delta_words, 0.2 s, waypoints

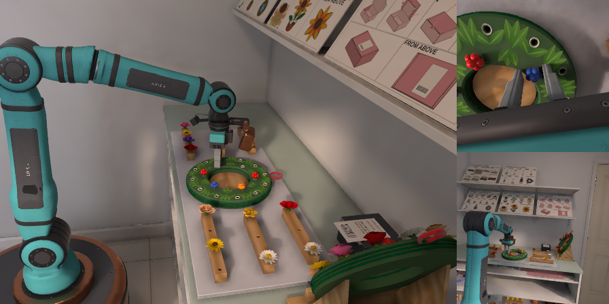R -9 603 1093, 0 100 -1, 9 1 100, 31. Base. Camera 1499, 2 46 89, 100 -4 0

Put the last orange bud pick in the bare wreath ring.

R up 16 away 1 open 7
